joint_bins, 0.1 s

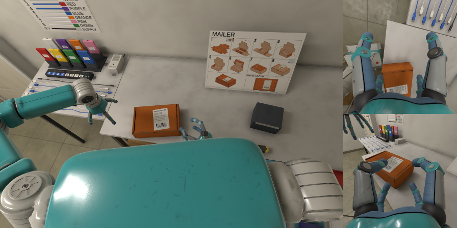R joints -4 37 -58 125 129 28 23, 319 -70 910, 79 59 -18, 32 -64 -69, 70, tips 0 -42 123, 41 0 123, 0 42 124, -42 0 123. L joints 67 67 -79 116 69 -77 -71, 432 310 944, 16 14 -98, 72 66 22, 126, tips 0 73 123, 73 0 123, 0 -73 123, -73 0 123. Torso joints 520. Base. Camera -10 -69 1653, 48 8 -87, -6 -99 -13

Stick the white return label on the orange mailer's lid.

done
